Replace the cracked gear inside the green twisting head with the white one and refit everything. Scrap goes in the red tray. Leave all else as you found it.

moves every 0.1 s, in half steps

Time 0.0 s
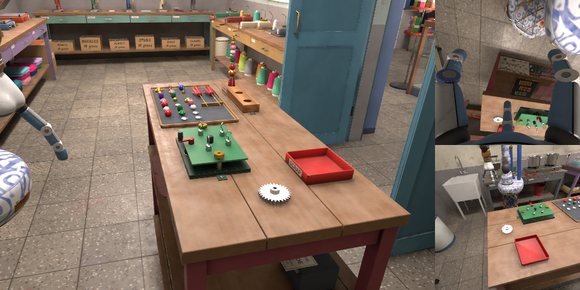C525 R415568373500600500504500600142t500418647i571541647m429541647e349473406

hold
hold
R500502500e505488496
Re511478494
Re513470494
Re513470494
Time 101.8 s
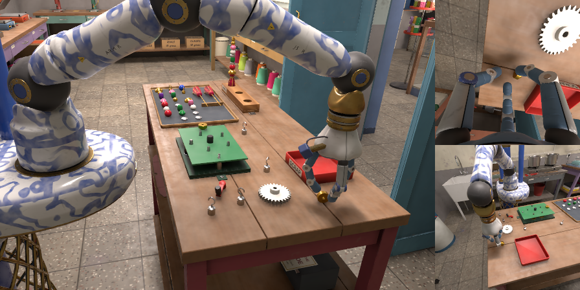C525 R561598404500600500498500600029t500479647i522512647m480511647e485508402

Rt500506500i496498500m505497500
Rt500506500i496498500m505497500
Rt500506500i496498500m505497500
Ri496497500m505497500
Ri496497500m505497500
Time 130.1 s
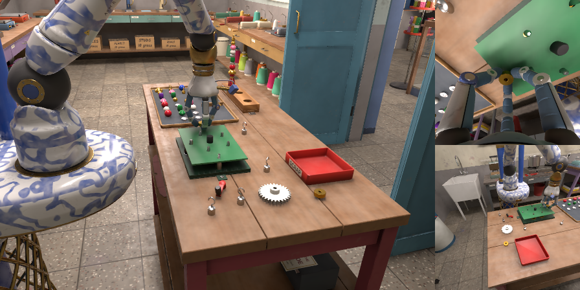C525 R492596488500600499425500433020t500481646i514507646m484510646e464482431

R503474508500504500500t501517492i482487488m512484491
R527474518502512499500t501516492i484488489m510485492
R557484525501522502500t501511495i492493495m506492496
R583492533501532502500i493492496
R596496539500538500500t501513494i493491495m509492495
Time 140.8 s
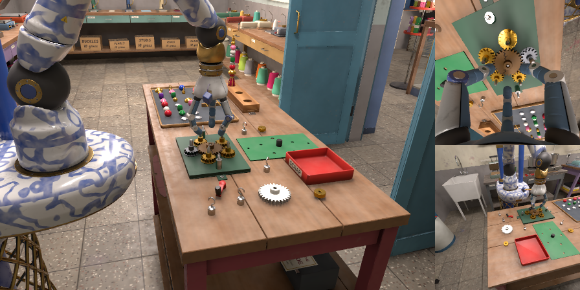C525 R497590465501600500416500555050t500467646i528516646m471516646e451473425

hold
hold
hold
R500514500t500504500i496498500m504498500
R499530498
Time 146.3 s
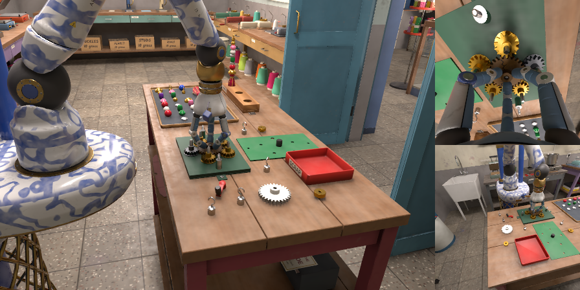C525 R497602465500600500416500554022t500480646i516509645m484509645e458478427

Rt500497501i504502502m496502502
Rt500498501
Rm496502502
Rt500501501i499500501m501499501
R503502501t500504500i497498500m504498500
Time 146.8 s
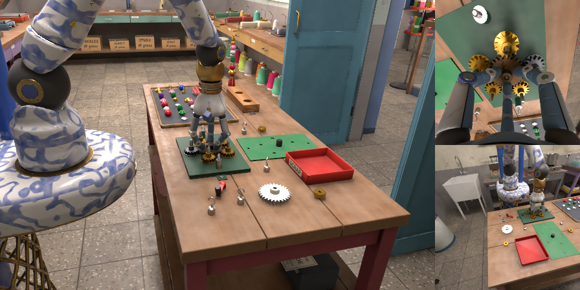C525 R497602465500600500416500554026t500479646i518510646m481511647e458478427

R503506501t500505500i497498500m505497500
Rt500505500i496498500m505497500
R500508500t500499500m504497500
Rt500502499i497498499m504497498
Rt500508496i490494495m511494494
Rt500515493i484491490m517491490
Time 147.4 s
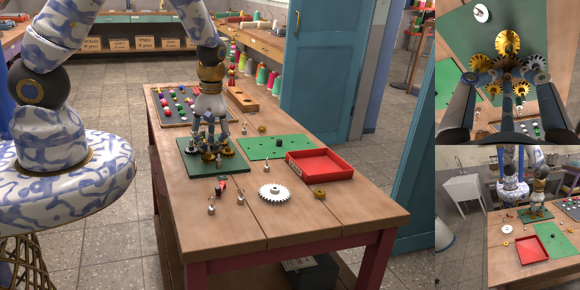C525 R497602465500600500416500554017t500483646i515508646m486508646e459478428

Rt500515493i482490489m518490489
hold
Ri483490490
Rm517489490
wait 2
R500502500
R500500500
R500496500
R500492500
R500486500
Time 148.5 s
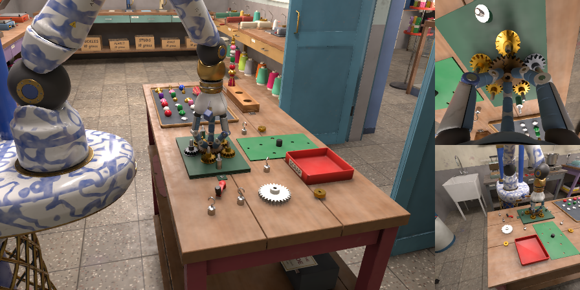C525 R497601465500600500416500554016t500484646i514508646m486508646e458478427

R500484500
R500482500
R500480500
R500478500
R499478498
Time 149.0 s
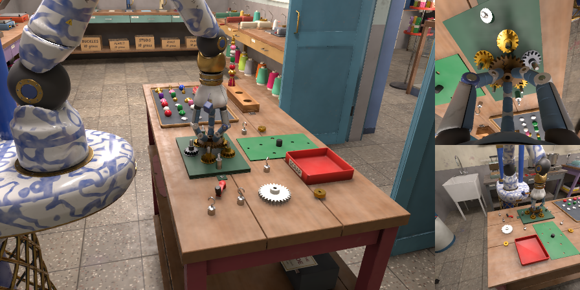C525 R497596465500600500416500554016t500484646i514508646m486508646e455476426

R500486500
hold
hold
hold
R504478499
R513460495
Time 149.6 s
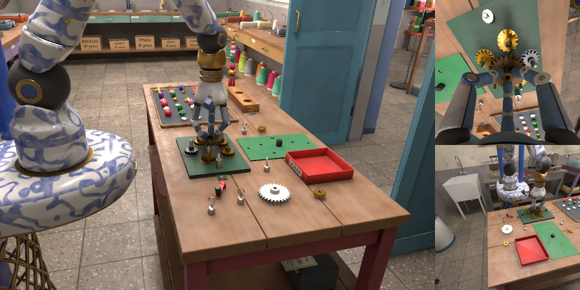C525 R497594465500600500416500554016t500484646i514508646m486508646e453474425

R546462486
R580476479
R599490474
R602496471
R602498471
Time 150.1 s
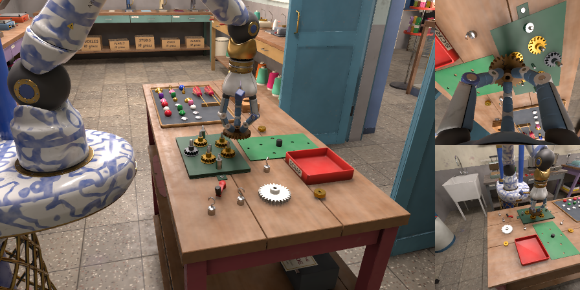C525 R518586459499600500416499555016t500484646i514508646m486508646e461479422

R602500471
R602502471m516488490
R600502472501500497500
R603500473
R602502471
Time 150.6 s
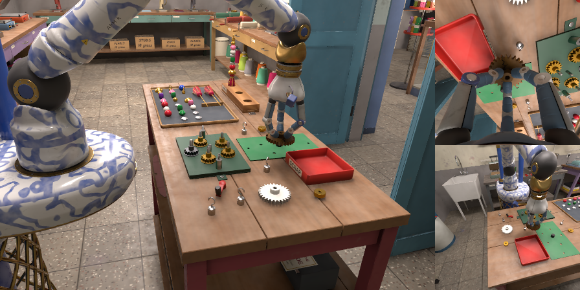C525 R545586451499600500416499554016t500484646i514508645m486508646e477494420

R600512472
R591522475
R562534485
R533538493
R512524498
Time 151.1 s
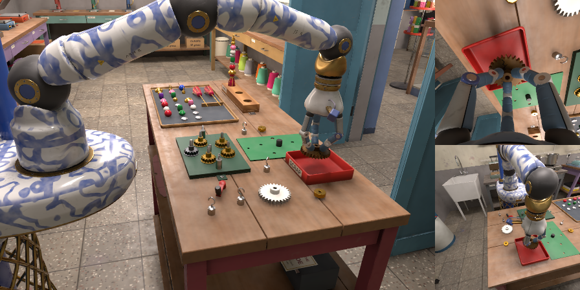C525 R565593446499600500416499554016t500484646i514508645m486508646e489514422

hold
R500500500
hold
hold
hold
R500516500
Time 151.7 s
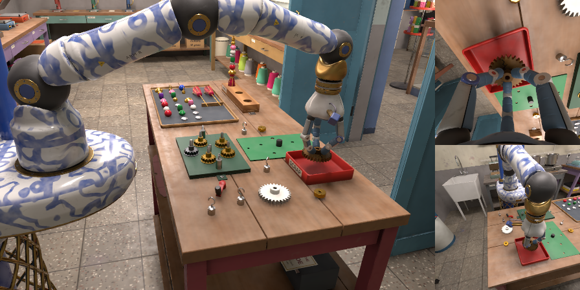C525 R565594446500600500416500554016t500484646i514508645m486508646e489514422

R498536501
R499542503
R500534500i485490490
R500524500
R500514500
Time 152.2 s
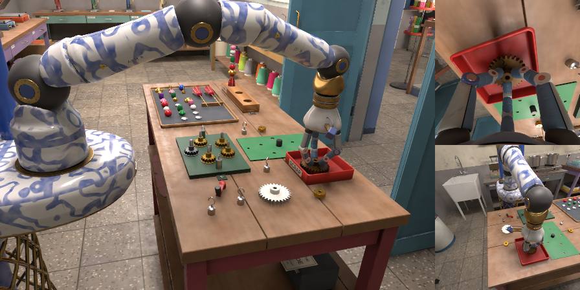C525 R565603446500600500416500554016t500484646i514508645m486508646e491518422

hold
hold
Rt500507497i492495496m509494496
R500500500t500499500i499500500m501500500
Ri501500500m499500500
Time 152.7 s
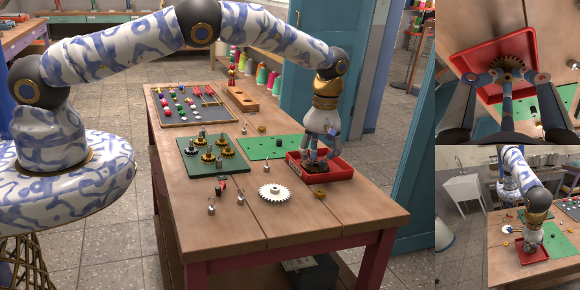C525 R565604446500600500416500554017t500484646i514508646m486508646e491518422

R500498500t500498500i501500500m499501500
Rt500498500i501501500m498501500
R500494500t500498500i502501500m498501500
R497476497t500491500i507505500m492504500
R490458491t500487500i512507500m488507500
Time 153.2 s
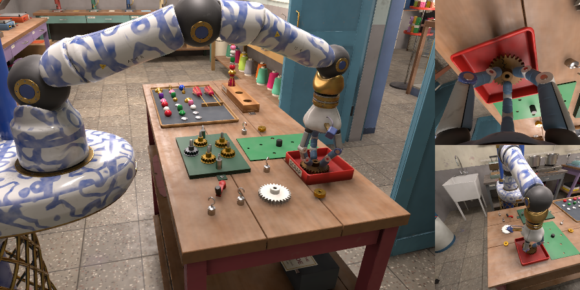C525 R565602446500600500416500554023t500480646i517509646m483510646e490516422

R467456467
R441464440
R422476421
R416490417
R419498418
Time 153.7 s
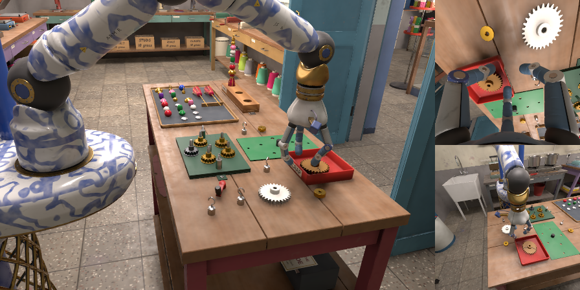C525 R552594432501600500416500555049t500468646i528516646m472516646e478496410

R425500422
R439500440
R459500459
R480500479
hold
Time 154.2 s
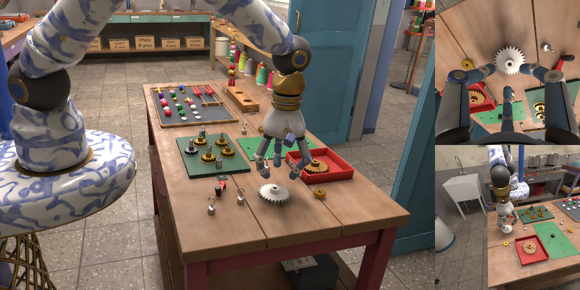C525 R536594416500600500416500554049t500467646i528516646m472516646e468487402

hold
hold
hold
R497512497499492498500t500504500i497498500m504498500
R494526496499486498500
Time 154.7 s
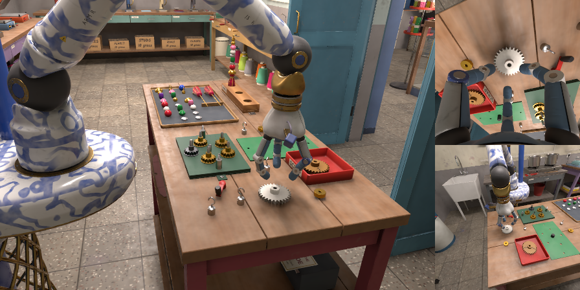C525 R536594416500600500416500554049t500468646i528516646m472516646e469487402

R494536494500488500500t500504500i497498500m504498500
R496538495500490500500t500504500i497498500m504497500
R497534499i497498500m504497500
R498528501t500504500i497498500m504497500
R500518500t500504500i496498500m504498500
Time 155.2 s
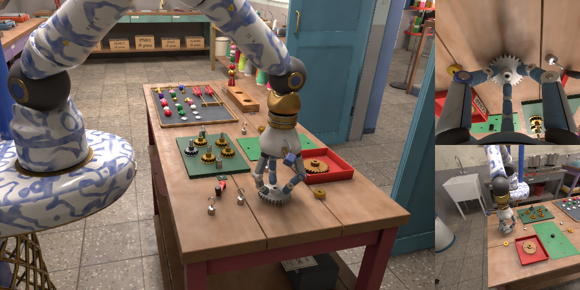C525 R534604415500600500411500546035t500475646i523513646m479512647e472491401

R500510500m504498500
Rt500504500i497499500m504498500
Rt500504501i497499501m504498501
Ri497499501m504498501
Rt500504500m504498500
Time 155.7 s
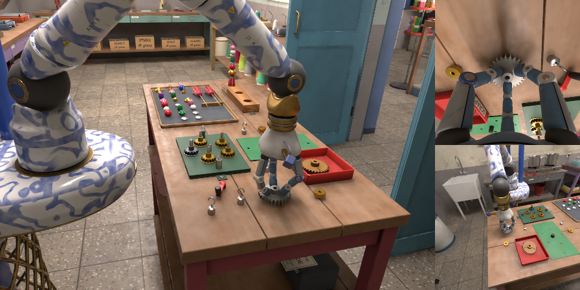C525 R535605415501600500411501546024t500480647i519511646m484509647e472491401

Rt500505500i496498500m500500499
Rt500505500i496498500m499500500
Rt500499500i496498500
R498502501t500499500i499499500
R498484501t500506497i494496497m507496496
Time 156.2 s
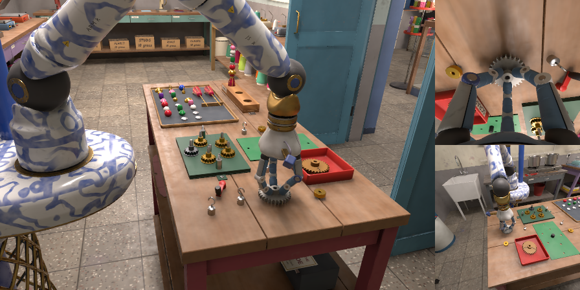C525 R535605415501600500411501546020t500483647i515509647m483509647e472491401

R497458503t500513494i488493493m515492492
R487428517t500517492i482490489m519489489
R473416532500502500500
R457434555500504500500
R445462574501504502500t500514493
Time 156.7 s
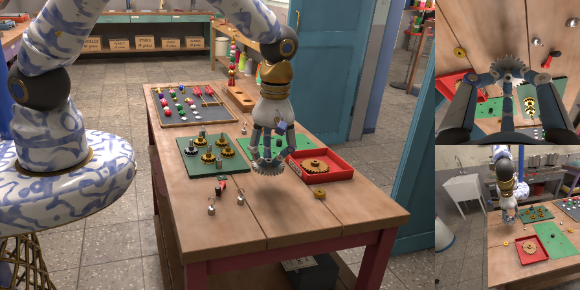C525 R529588422501600500412501548016t500486646i514509646m485509646e462481405

R438482585501504502500
R436494585501506502500
R434500584
R434500586501504502500
R434500586501504502500
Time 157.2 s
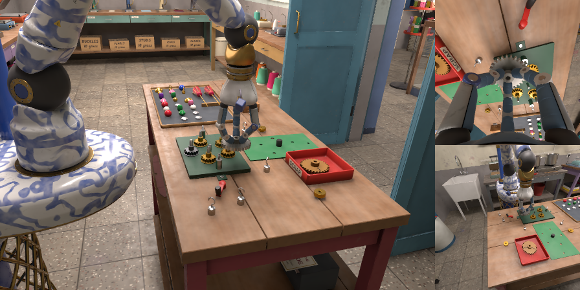C525 R514586443501600500414501551016t500486646i514509646m485509646e454475415

R436502583501504502500
R439512580501506502500
R443524574
R466536548
R487542517
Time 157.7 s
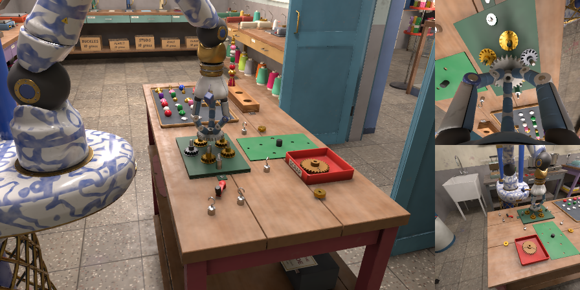C525 R497591465500600500416500554016t500486646i514509646m485509646e453474424

R498528501
hold
hold
hold
hold
R502506499
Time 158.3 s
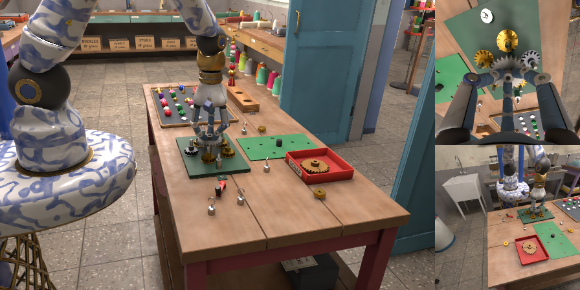C525 R497595465500600500416500554016t500486646i514509646m485509646e455475425

R502512499500502500500
R501516502
R500516500
R500518500
R498518501
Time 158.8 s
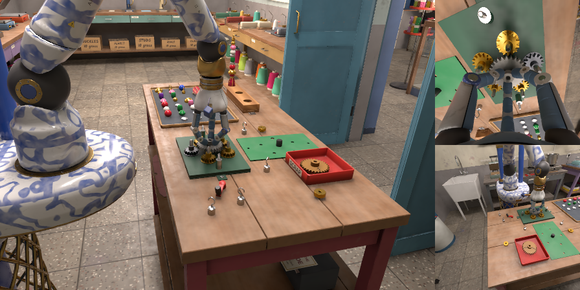C525 R498599465500600500416500555016t500485646i514508646m486509646e458477426

R498514501
R498512501
R498508501
R500506500
hold
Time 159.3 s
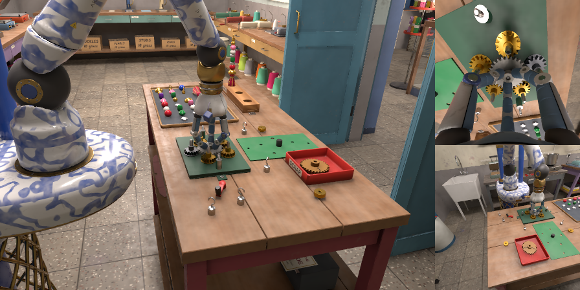C525 R498602465500600500416500555016t500486646i514509646m485509646e459478426

hold
Rt500507497i491494495m509495495
R498502501t500499500i499500500m501500500
R498500501i501500500m499500500
Rt500499500i501501500m499501500
R500500500t500498500i502501500m499501500
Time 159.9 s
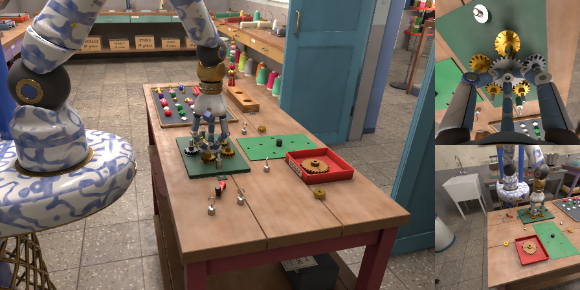C525 R497602465500600500416500555019t500484646i516509646m484510646e459478426

R500494500t500497500i502502500m498501500
R503474501t500494500i504503500m496502500
R512452504500506500500t500494500i503502500
R545444514498538501500t500496500m498501500
R583450526498576501500
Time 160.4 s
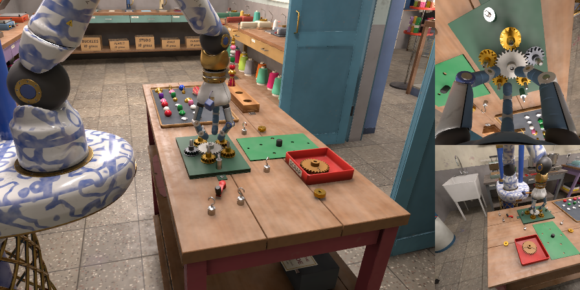C525 R502593466500600500423500564030t500477646i519512646m480512646e456476426

R607472535501598502500
R619490538501606502500i501500500
R622500536500608500500
R620506537499608498500
R612524536499606498500
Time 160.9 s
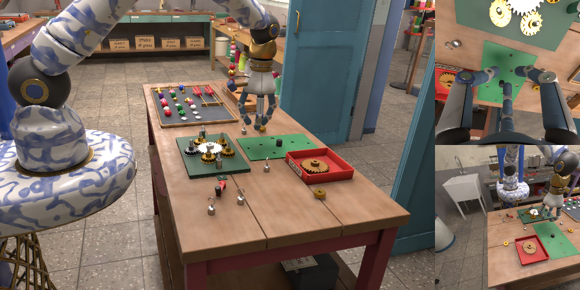C525 R532589476499600499510501599031t500476646i520512646m480512646e471490438

R600542531500598500500
R564552520499562498500
R528550507501522497500
R509530501
R502512499501500497500
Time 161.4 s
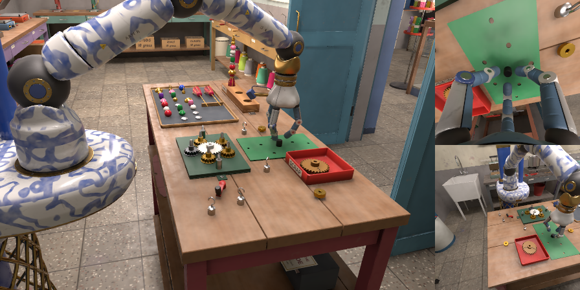C525 R547600481499600500555501584031t500476646i520512646m480512646e481507446

R500502500
hold
hold
hold
R500488500t500493500i506503500m494503500
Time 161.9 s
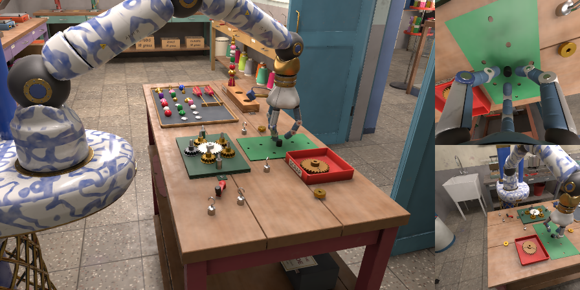C525 R547600481500600500555500584031t500476646i520512646m480512646e481507446

R500476500m494504500
R502472499500504500500
R506476498500506500500
R504486499
R502494499500502500500
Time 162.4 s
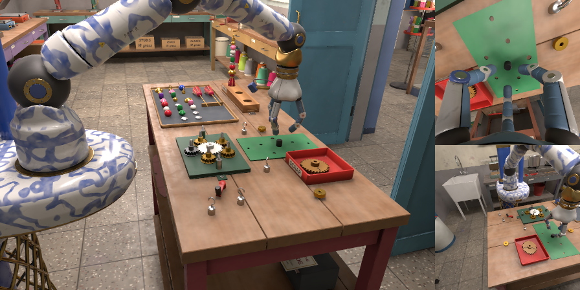C525 R548595480500600500557500582044t500470646i526515646m474515646e480505445

hold
hold
hold
R500514500t500504500i496498500m503498500
R500526500
R500536500t500504500m503498500
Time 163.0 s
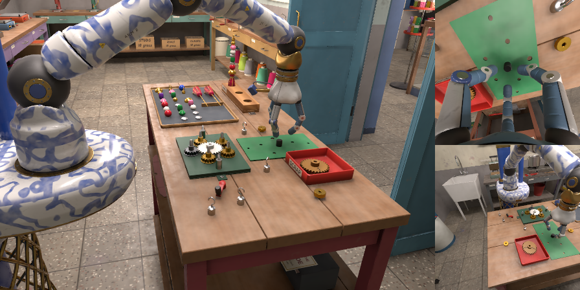C525 R548597481500600500557500582039t500472646i524514646m476514646e480506446

R500538500t500504500i496498500m504498500
R498534501m503498500
R498528501t500504500i497498500m504498500
R500518500t500504500i496498500m504498500
R499510498m504498500
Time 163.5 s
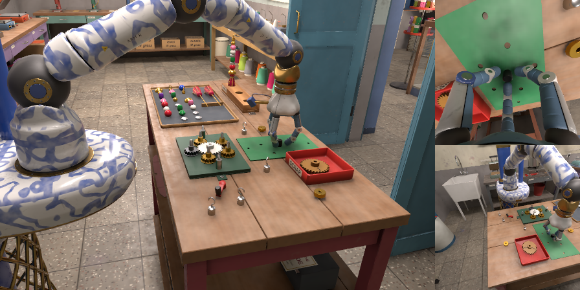C525 R548606481500600500557500582028t500478646i519511646m481512646e482510446

Rt500504500i496498500m504497500
Rt500504500i496498500m504497500
Ri496498500m504497500
Rt500504500i496498500m504498500
Rt500504500i496497500m504498500
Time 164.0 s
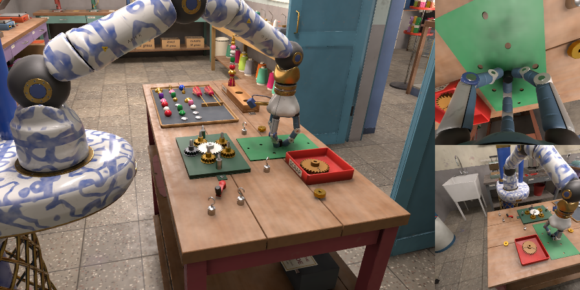C525 R548606481500600500557500582017t500483646i514509646m486508647e482510446

R500500500t500504501i501500500m499500500
Rt500503499i494496497m507496497
R500498500t500514492i480488487m521488487
R500480500t500524484i469482475m532482475
R496456499500498500500t500526482i466481471m534481471
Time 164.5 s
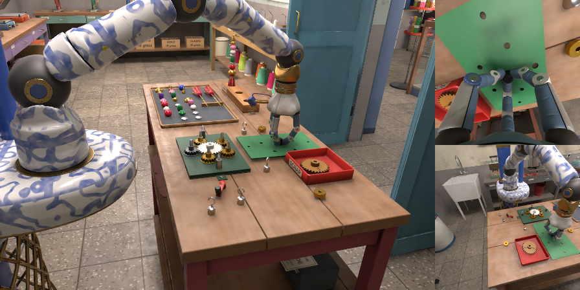C525 R548604481500600500557500582011t500487646i512507646m488507646e482509446

R484434495500482500500
R470424491500464500500
R451434485500448500500
R433454478500436500500t500524484
R424476475500430500500
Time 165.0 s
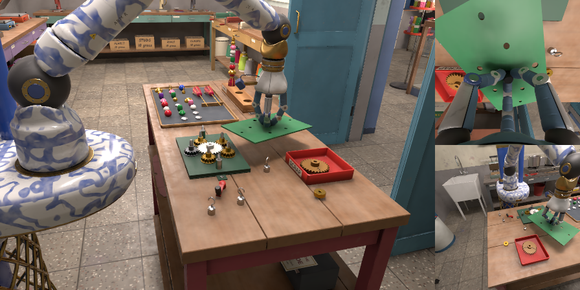C525 R537589477501600500524500597011t500488645i512507646m488507646e473494440

R419488475500428500500
R419494475498428501500
R419496475498428501500
R417498474500428500500
R419498473500430500500
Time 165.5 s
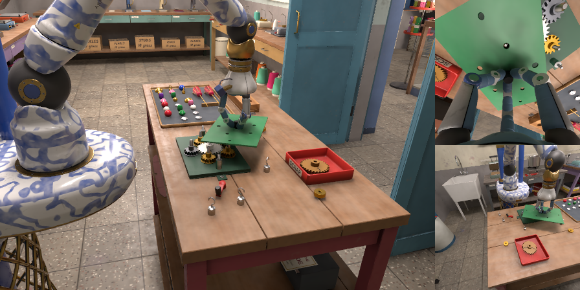C525 R516588471501600500458501591011t500488645i512507646m488507646e461480430

R419498475499430503500
R422502476499432503500
R438508479500448500500
R457510485500466500500
R478506493499482503500
